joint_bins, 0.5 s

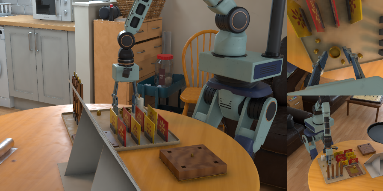R joints 20 45 -6 113 9 23 -101, 434 -190 42, 0 -1 -100, 93 -37 1, 63. Torso joints 382. Base. Camera 1332 952 535, -63 -72 -29, -76 65 2

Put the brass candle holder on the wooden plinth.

128 128 128 128 128 128 128 65 128 128 128 128
